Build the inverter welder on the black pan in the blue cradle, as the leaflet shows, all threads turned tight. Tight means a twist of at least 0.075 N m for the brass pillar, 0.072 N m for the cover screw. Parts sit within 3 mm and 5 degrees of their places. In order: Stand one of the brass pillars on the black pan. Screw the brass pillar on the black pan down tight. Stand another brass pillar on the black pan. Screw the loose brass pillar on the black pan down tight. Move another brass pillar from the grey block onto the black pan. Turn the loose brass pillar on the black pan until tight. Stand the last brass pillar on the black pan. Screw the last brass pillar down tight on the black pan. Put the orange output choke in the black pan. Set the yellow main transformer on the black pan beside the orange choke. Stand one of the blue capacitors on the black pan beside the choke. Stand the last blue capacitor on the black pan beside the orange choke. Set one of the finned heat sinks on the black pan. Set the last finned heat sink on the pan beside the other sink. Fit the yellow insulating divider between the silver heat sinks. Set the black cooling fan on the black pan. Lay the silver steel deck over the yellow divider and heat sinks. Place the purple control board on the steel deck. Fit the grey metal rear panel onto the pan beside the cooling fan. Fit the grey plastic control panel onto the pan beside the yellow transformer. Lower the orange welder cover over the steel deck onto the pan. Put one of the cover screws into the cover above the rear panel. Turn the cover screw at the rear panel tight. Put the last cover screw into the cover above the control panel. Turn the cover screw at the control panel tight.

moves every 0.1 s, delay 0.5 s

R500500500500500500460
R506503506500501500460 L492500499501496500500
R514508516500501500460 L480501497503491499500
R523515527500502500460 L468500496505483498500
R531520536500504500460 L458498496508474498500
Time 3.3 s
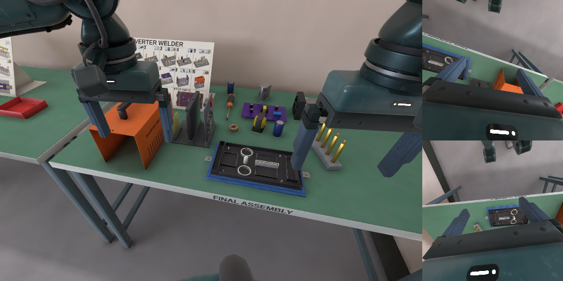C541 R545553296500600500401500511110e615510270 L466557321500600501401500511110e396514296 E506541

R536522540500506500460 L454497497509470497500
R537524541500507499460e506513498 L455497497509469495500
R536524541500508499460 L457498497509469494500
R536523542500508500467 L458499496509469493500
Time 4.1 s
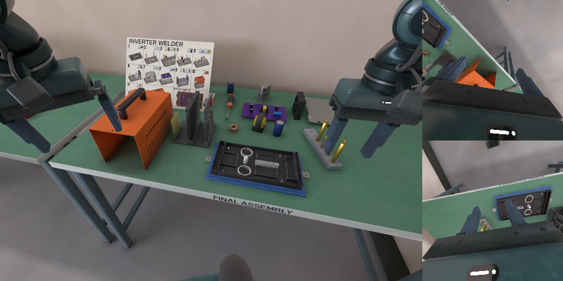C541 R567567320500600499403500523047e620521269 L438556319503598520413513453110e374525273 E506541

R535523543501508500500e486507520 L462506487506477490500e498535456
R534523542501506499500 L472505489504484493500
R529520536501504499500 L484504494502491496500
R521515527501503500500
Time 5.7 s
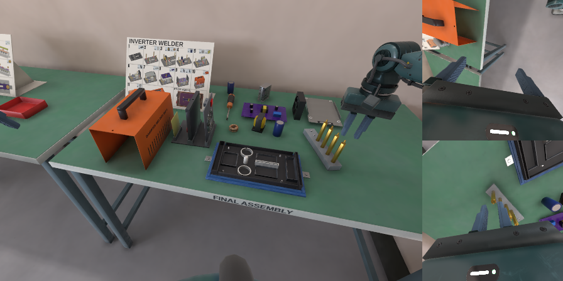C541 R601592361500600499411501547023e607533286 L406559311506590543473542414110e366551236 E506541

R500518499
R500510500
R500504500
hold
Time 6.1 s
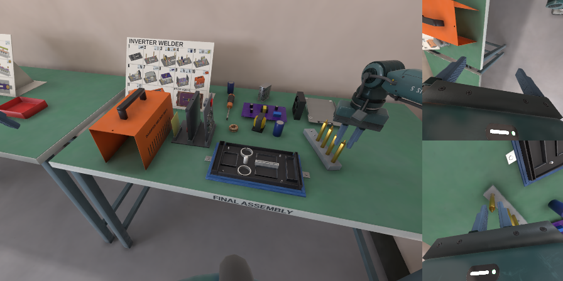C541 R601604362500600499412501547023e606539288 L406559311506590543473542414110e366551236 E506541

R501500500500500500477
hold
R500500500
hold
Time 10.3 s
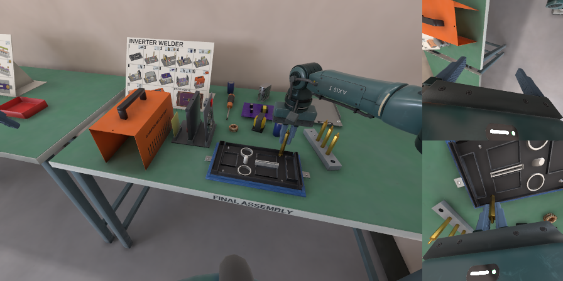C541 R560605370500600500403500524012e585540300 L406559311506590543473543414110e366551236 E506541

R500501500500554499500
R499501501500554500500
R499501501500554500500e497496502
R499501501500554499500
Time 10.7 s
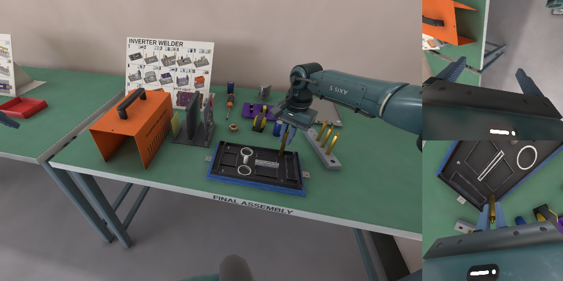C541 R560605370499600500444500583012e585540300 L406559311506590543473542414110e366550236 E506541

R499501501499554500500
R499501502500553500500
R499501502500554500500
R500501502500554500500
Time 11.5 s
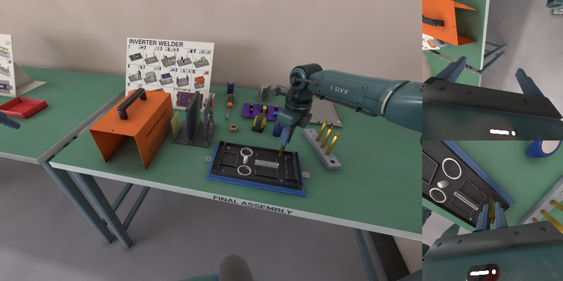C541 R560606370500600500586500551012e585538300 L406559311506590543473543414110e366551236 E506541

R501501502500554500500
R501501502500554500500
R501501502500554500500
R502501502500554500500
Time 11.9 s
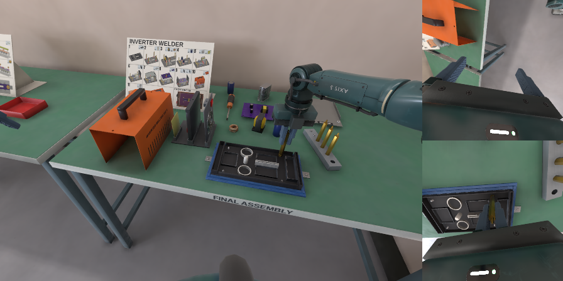C541 R560606370500600500596500473012e585537300 L406559311506590543473543414110e366551236 E506541

R502501502500554500500
R502501502499554499500
R502501501499554499500
R502501501500554500500
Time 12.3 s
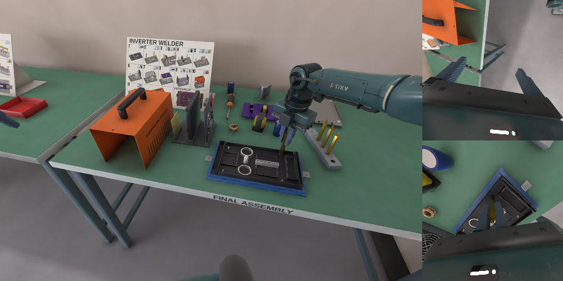C541 R560605370500600500555500416012e585535300 L406559311506590543473543414110e366550237 E506541

R502501501500550500510
R502501500499531500508
R500500500499511500500
hold
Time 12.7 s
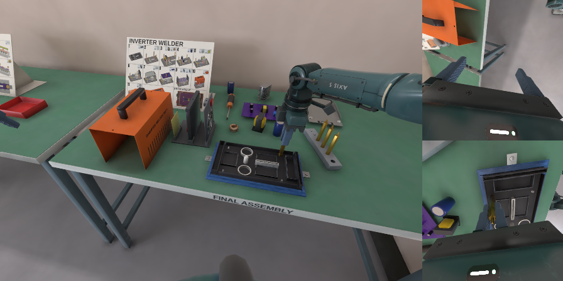C541 R560605370500600500467500406012e584534301 L406559311506590543473543414110e366550237 E506541

R500500500500496500500
R500500500500475500500
R500500500500454500500
R500500500500445500500
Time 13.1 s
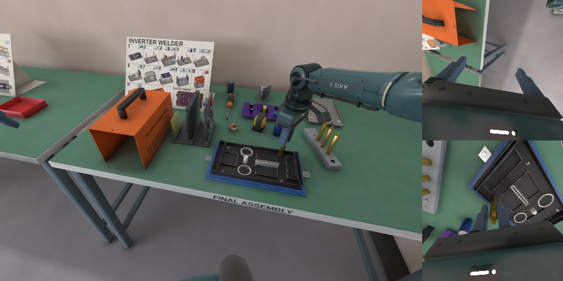C541 R560606370500600499427499432020e583534301 L406559311506590543473542414110e366550236 E506541

R500500500500442501500
R500500500500442501500
R501500500501443500500e502500500
R500500500501442500500
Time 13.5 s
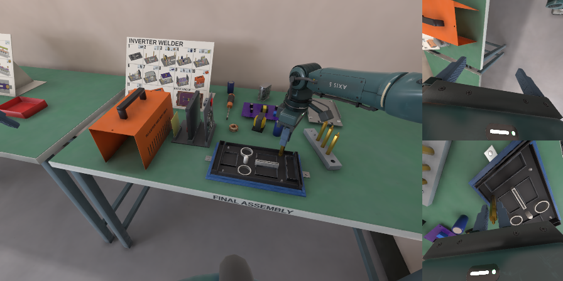C541 R560605370500600499455500411020e583534301 L406559311506590543473542414110e366550236 E506541

R500500500500442500500
R500501500500442500500
R500500500500442501500
R500500500500442501500
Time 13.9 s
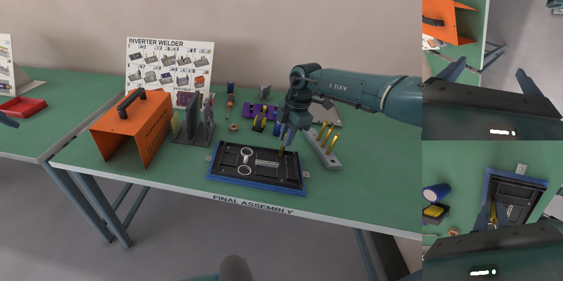C541 R560606370500600500539500408020e584536300 L406559311506590543473542414110e366550236 E506541

R500500500500442500500
R500500500500442500500
R500500500500443500500
R500500500500442501500
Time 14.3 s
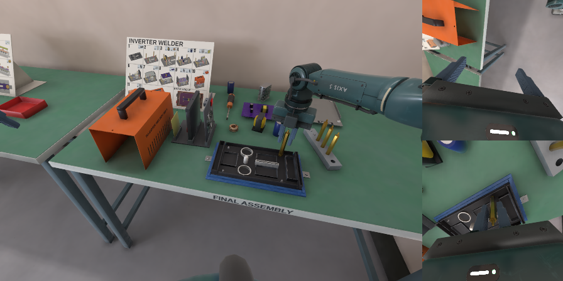C541 R560606370500600500596500471020e585537300 L406559311506590543473542414110e366550236 E506541

R500500500500442501500
R500500500500442500500e500499499
R500501500500443500500
R500500500500443501500
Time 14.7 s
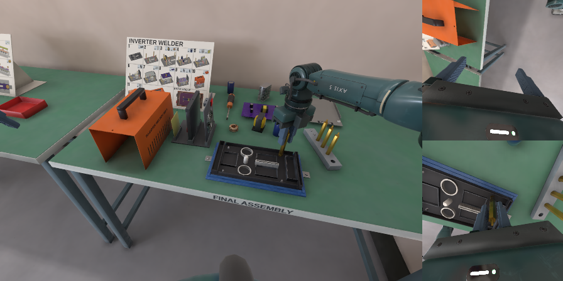C541 R560606370500600500584500555020e585538300 L406559311506590543473542414110e366550236 E506541

R500500500500442501500
R500500500500442500500
R500500500500443500500
R500500500500442501500
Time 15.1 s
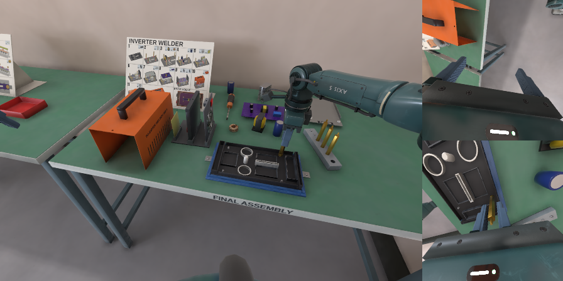C541 R560606370500600500522500598020e585539300 L406559311506590543473542414110e366551236 E506541

R500500500500446501500
R500500500500467500500
R500500500500488500500
hold
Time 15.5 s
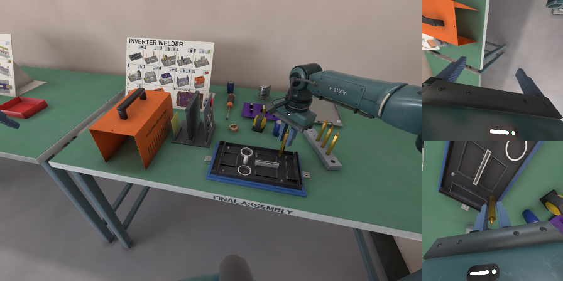C541 R560606370500600499431500573020e585540300 L406559311506590543473542414110e366550236 E506541

hold
R500500500500500500489
hold
hold
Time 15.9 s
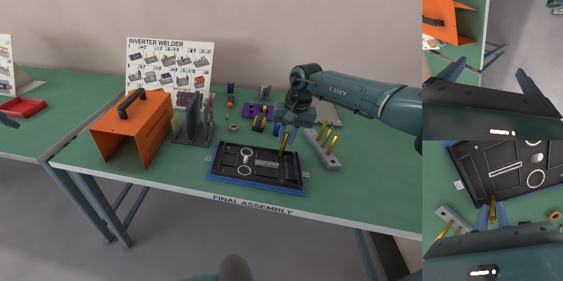C541 R560606370500600499404500529020e585541300 L406559311506590543473542414110e366550236 E506541

hold
R500500500500504500500
R500500500500525500500
R500501500500546499500
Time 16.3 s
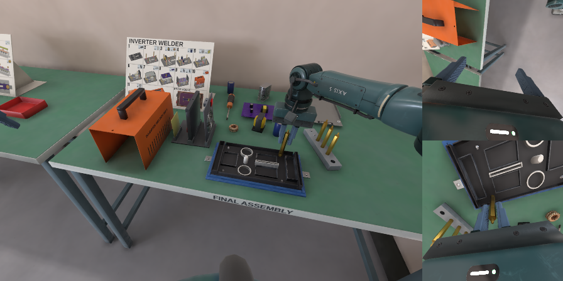C541 R560606370499600499404500529013e585541300 L406559311506590543473542414110e366550236 E506541

R500501500500556499500e501496500
R500501500500557500500
R500501500500558500500
R500501500500558499500
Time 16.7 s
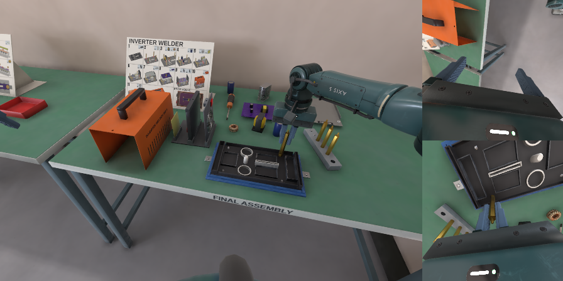C541 R560606370500600499410500543013e585540300 L406559311506590543473542414110e366550236 E506541

R499501501500558499500
R499500501500558500500
R499500501500558500500
R500500501500557500500e498496501
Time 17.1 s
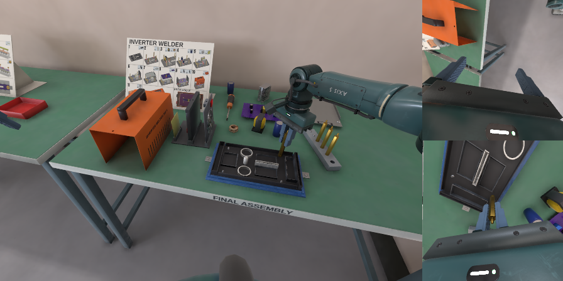C541 R560606370500600500473500596013e585540300 L406560311506590543473543414110e366551236 E506541

R500500501500557500500
R500500502500558500500
R500500502500558500500
R500500502500558500500
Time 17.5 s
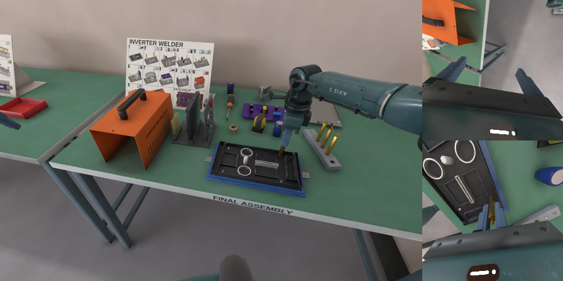C541 R560606370500600500557500582012e585539300 L406560311506590543473542414110e366551236 E506541

R501500502500557500500
R501500502500558500500e498495500
R501500502500559500500
R501500502500558500500
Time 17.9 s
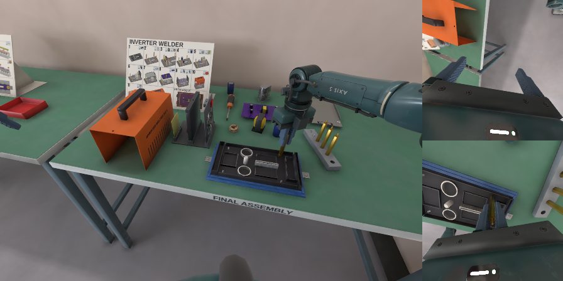C541 R560606370500600500600500509012e585538300 L406560311506590543473543414110e366551236 E506541

R501500502500557500500
R501500502499558499500
R501500501499558499500
R501500501500558500500
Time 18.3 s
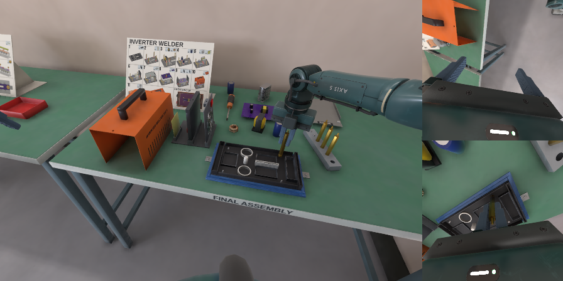C541 R560606370500600500571500429012e585536300 L406559311506590543473542414110e366551236 E506541

R501500501500558500500
R501500501500554500510
R501500501500533500508
R501500500499512500500
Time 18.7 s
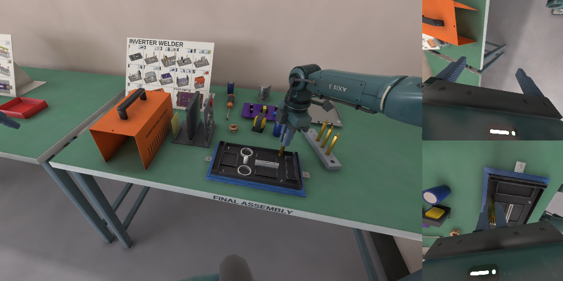C541 R560606370500600500492500400012e584535301 L406559311506590543473542414110e366551236 E506541

R500500500
R500500500500496500500
R500500500500475500500
R500500500500454500500
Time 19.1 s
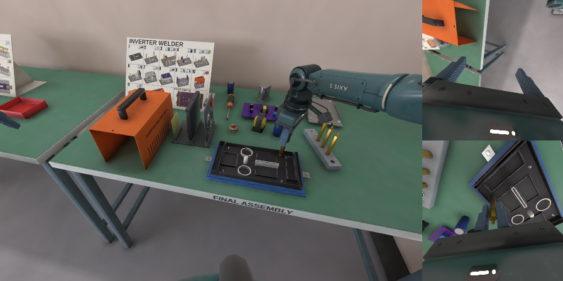C541 R560606370500600500428500430020e584534300 L406559311506590543473542414110e366551236 E506541

R500501500500444500500e499499500
R500500500500443500500
R499499500500442501500
R500500500500442501500
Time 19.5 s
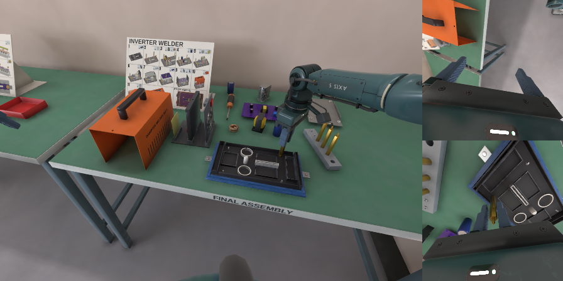C541 R560606370500600500438500421020e583535301 L406559311506590543473542414110e366551236 E506541

R501501500500442500500
R500500500501442500500
R500500500501442501500
R500500500500443500500
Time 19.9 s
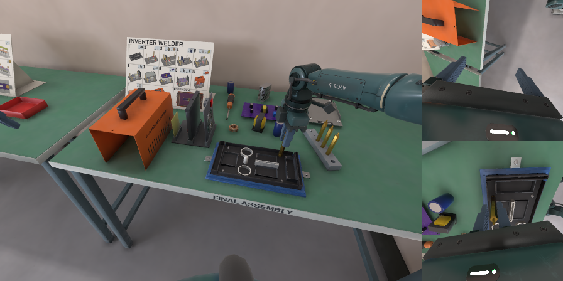C541 R560606370500600499519500402020e583535301 L406559311506590543473542414110e366550236 E506541

R500500500500443500500
R500500500500442500500
R500500500500442501500
R500500500500443501500
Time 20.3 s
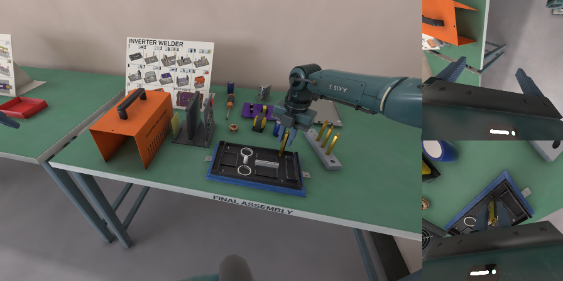C541 R560606370499600500588500452020e585537300 L406559311506590543473542414110e366551236 E506541

R500500500500442500500
R500500500500442500500
R500500500500443501500
R500501500500443501500
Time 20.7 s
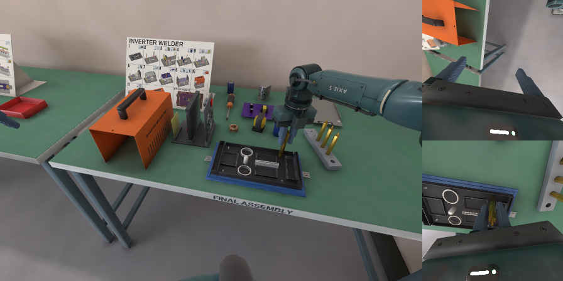C541 R560606370500600500593500536020e585538300 L406559311506590543473542414110e366550236 E506541

R500501500500442500500
R500500500501442500500
R500499500500442501500
R500500500500442501500e501499500
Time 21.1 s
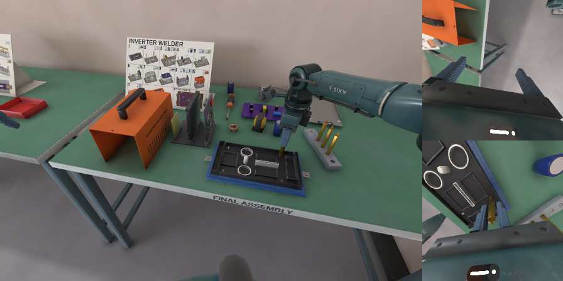C541 R560606370500600499533501594020e585539300 L406559311506590543473542414110e366550236 E506541

R500500500500442500500
R500500500500446500500
R500500500500466500500
hold
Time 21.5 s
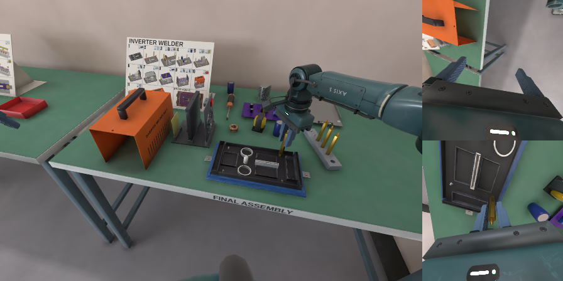C541 R560606370500600500449500586020e585540300 L406559311506590543473542414110e366551236 E506541

hold
R500500500500500500500
hold
R500500500500500500489
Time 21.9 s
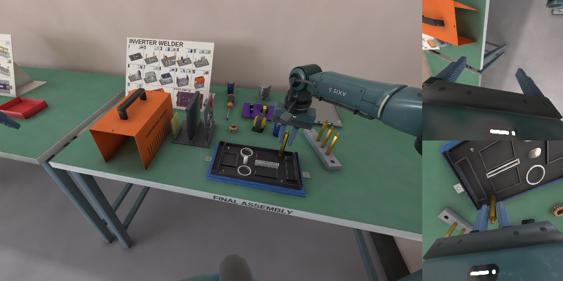C541 R560606370500600500405500530020e585541300 L406559311506590543473542414110e366551236 E506541

hold
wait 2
R500500500500504500500
R500500500500524500500
R500500500500546500500
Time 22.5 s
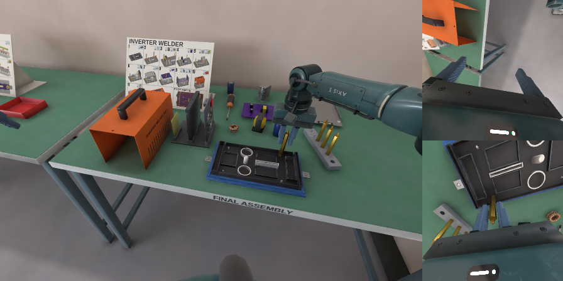C541 R560606370500600500404500529013e585540300 L406559311506590543473542414110e366551236 E506541

R500500500500556500500
R500500500500557500500
R500500500500558499500
R500500500500558499500e498495501 Le500500500
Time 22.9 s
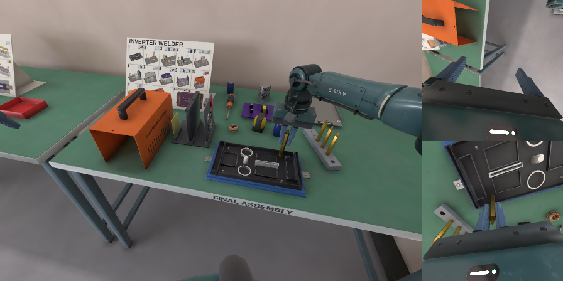C541 R560606370500600500406500535013e585540300 L406559311506590543473542414110e366551236 E506541

R500500501500558500500
R499500501500558500500
R499500501500558500500
R500500501500558500500
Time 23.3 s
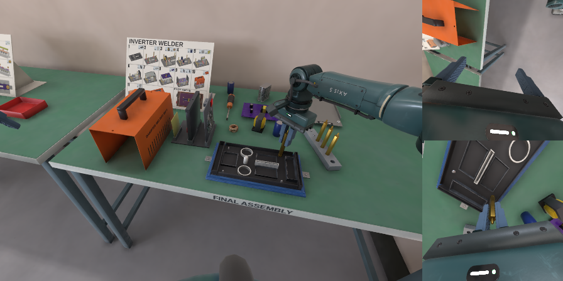C541 R560606370500600500463500593013e585540300 L406559311506590543473542414110e366551236 E506541

R500500501500558500500
R500500501500558500500
R500500501500557500500
R500500501499557500500
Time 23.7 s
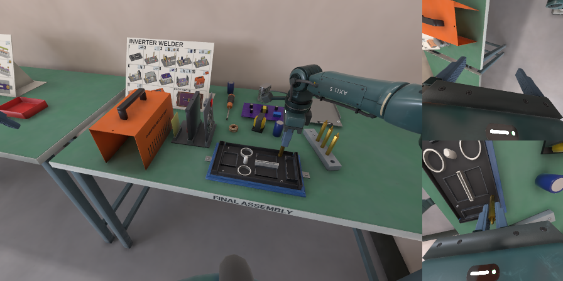C541 R560606370500600500538500593013e585539300 L406559311506590543473543414110e366551236 E506541

R500500502499558500500e496496500
R501500502500559500500
R501500502500558499500
R501500502500558499500
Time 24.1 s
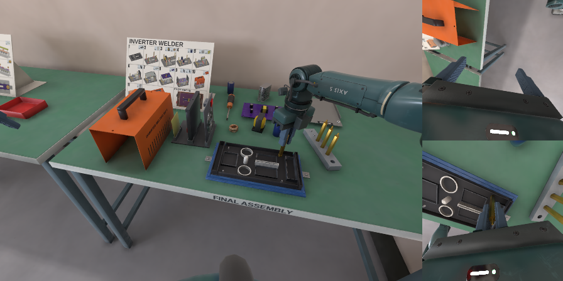C541 R560606370500600500598500520012e585538300 L406559311506590543473542414110e366551236 E506541

R501500501500558499500
R501500501500558499500
R501500501500557499500
R501500501500557499500
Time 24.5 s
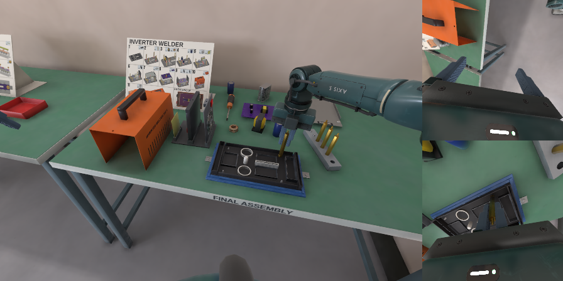C541 R560607370499600500585500447012e585537301 L406560311506590543473543414110e366551236 E506541

R501500501499558499500e494493501
R501500501499555500510
R501500501500534500508
hold
